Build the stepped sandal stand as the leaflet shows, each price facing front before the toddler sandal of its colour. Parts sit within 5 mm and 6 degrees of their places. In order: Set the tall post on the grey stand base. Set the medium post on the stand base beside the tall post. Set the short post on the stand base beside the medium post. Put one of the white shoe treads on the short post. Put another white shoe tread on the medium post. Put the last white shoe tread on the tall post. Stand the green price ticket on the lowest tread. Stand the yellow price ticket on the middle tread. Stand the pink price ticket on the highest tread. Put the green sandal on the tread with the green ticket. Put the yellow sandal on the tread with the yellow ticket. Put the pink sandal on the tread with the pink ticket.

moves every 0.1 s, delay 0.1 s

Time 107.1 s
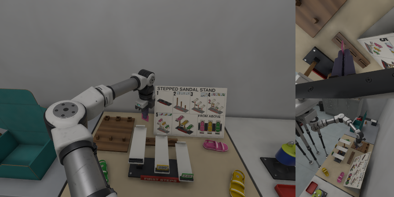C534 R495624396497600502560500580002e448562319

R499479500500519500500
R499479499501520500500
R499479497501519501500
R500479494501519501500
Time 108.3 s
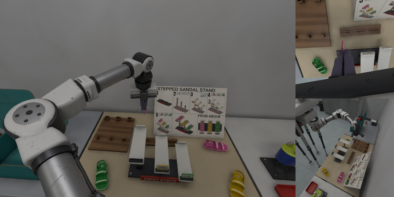C534 R494603384500600509600500506002e438554308

R497499479500519500500
R498500479500520500500
R498501478501520500500
R498501478501519499500
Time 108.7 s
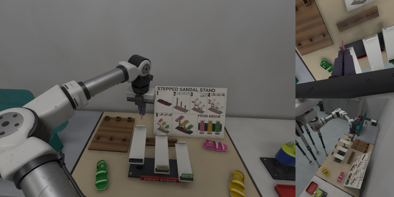C534 R492602375502599510597500476002e432556302

R497501478501519499500
R497501479501519499500
R498501479500519500500
R498501478500519500500
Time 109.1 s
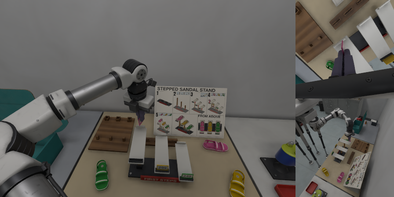C534 R491603366506599511586500449002e426559295

R497501478501519499500
R497501478501519499500
R498501479500519499500
R498501479500519499500
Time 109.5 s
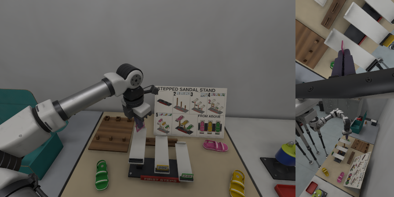C534 R490603356510599510568501427002e421563288

R498501478500519499500
R497501478500519499500
R497501478500519499500
R498501478500519499500
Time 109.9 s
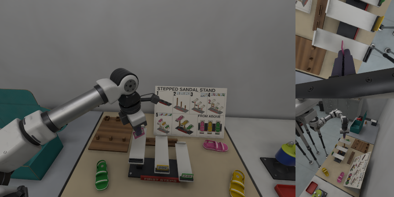C534 R489603347514599507544500410002e417568283

R498502478500519499500
R497503478500519499500
R497504479500519499500
R498505480500518499500e496509489
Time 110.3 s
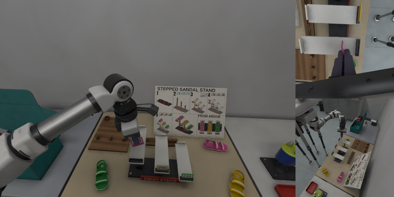C534 R488604337517599503517500401002e414573277

R498508484500515499500e496499486
R499512489500510499500e497498488
R499510494499505500500e498500494
hold
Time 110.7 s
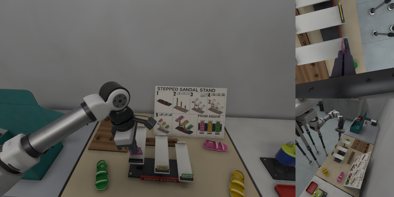C534 R487608330518598499494500400002e412575272

R500500500500500500500
hold
hold
R500502500500499500500
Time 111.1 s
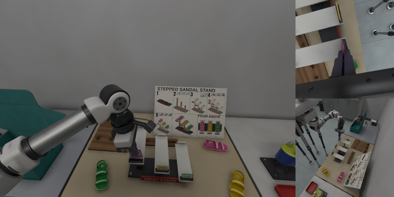C534 R487609330518598499493500400002e412575271

R500504499500498500500
R500505498
R500505499
R500505500
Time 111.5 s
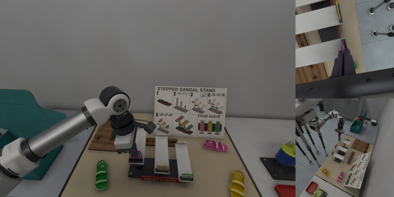C534 R487610329518598499495500400002e412576271

R498504501500500501500
R496502501500500502500
R497502501500500504500
R500503500501500507500
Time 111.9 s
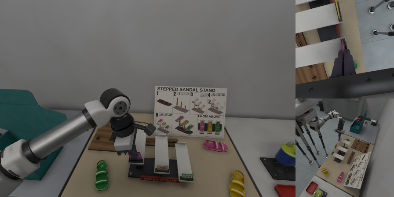C534 R487612329517599499495500400002e412576270

R502503500501500508500
R502503500501500509500
R503503500500500508500
R502501502500500505500
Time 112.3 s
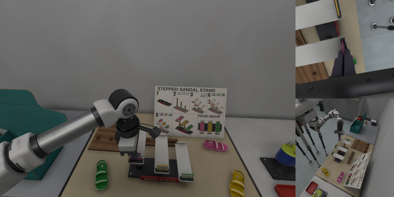C534 R487613329505600500495500400002e414571274

R501499504500501502500
R500497505
R500497504500501501500
hold
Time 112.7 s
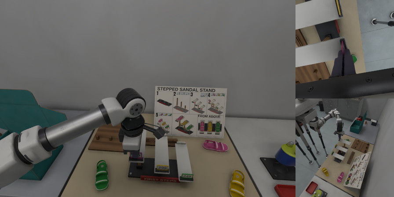C534 R488613331501600500494500400002e415568278

R501500500
R500502498
R500503496
R500503495
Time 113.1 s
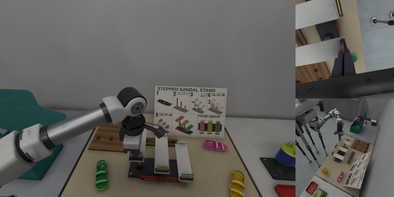C534 R488613331500600500493500400002e415568278

R500502495
hold
hold
R500500500500500500540
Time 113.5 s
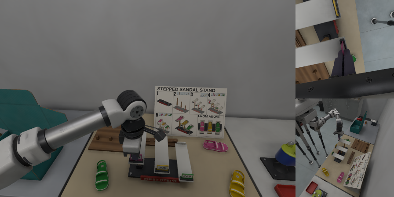C534 R488614329500600500493500400002e415568277

R500500500500500500540
R500500500500500500540
R500500500500500500540
R500500500500500500540
R500500500500500500540
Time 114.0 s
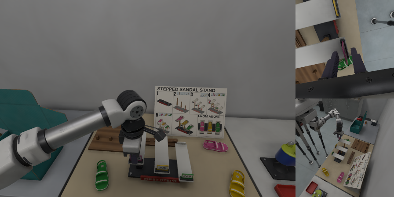C534 R488614329500600500493500400036e415568277

hold
hold
hold
hold
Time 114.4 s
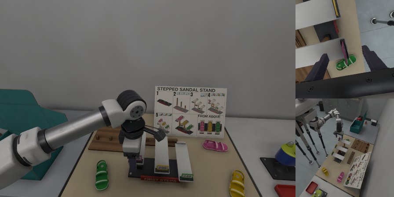C534 R488614329500600500493500400076e415568277

hold
R497494500
R493487501
R487491501500505500500e497495488
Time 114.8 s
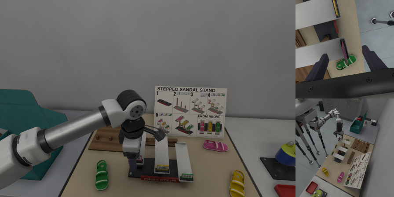C534 R487613329500600500493500400076e415568276

R481502502500511500500e495495481
R476510503500515500500e494501479
R474512503500517500500e493509480
R474513503500518500500
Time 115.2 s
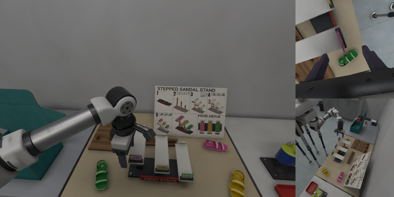C534 R479612330500600500479500402076e413567270

R473514503500518500500
R473515503500518500500
R474514504500518500500
R474514504500518500500
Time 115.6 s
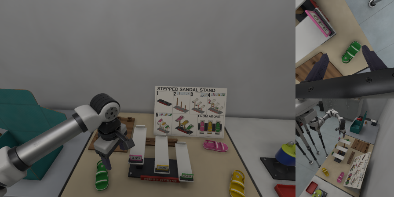C534 R468619331500600500454500411076e410574262

R474515503500518500500
R475517503500518500500
R476518503501518500500
R479520503501518500500
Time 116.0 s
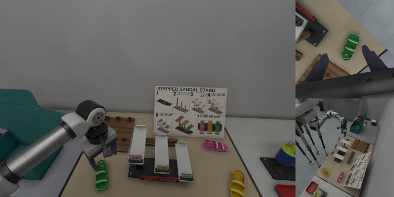C534 R456625332501600499432500427076e409581256

R481523502500517501500
R484525502500517501500
R486526502500518500500
R490527501500518500500
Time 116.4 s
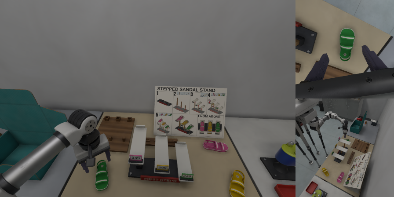C534 R448635333500600500415500447076e409586252

R493528501500517500500
R496524501501514500500
R499519501501511500500
R500511500500507500500
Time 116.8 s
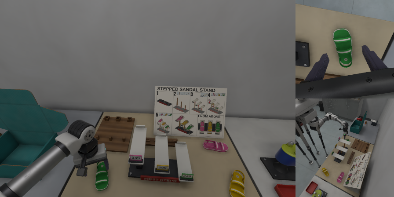C534 R444647334500600500405500470076e409592250

R500504500
hold
hold
R499510508500500501500
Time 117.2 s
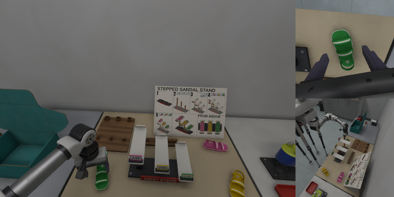C534 R444650334500600500403500476076e409593250

R499521517500501501500
R500530519
R500533515501500500500e504520511
R499529508
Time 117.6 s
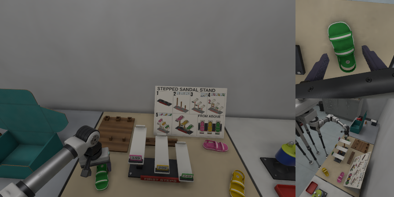C534 R444660340499600499403499477076e410596256

R500522503
R500511501
R501504500
R500500500
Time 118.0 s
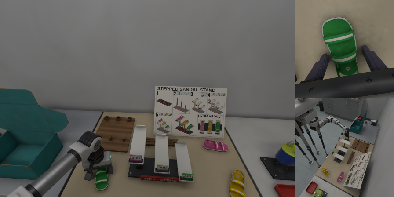C534 R444667341499600500403499477076e411601257

hold
hold
hold
R500500500500500500469
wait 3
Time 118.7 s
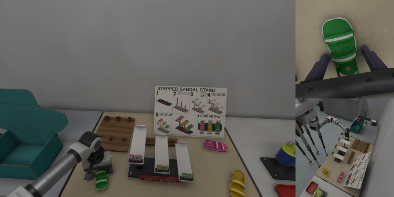C534 R444667341499600500403499477073e411601257

hold
hold
R500492500
R500479500500501500500
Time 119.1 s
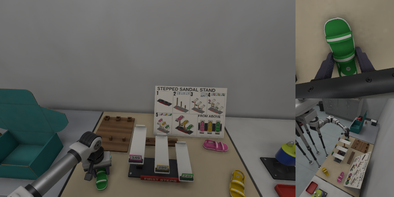C534 R444667341499600500403499477047e411601257

R501465500500502500500
R501454499500502500500e497479501
R503447500500503500500e497476502
R505445500500503500500e498473505
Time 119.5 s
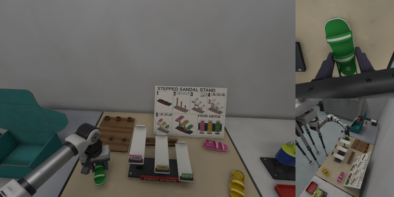C534 R444653341499600500402499479046e410594257

R507446500499503500500e499474507
R509446500499503500500
R513447501500503500500
R519449501500503500500e504454509
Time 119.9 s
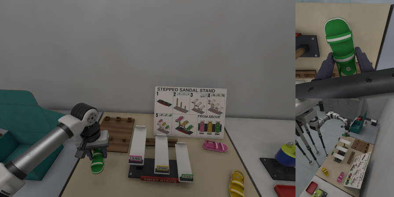C534 R447631342499600500401500483046e410584260

R526453502499503500500e506455513
R534459503499503500500e509465520
R542471504500503499500e512464521
R549484505500503500500e514467525
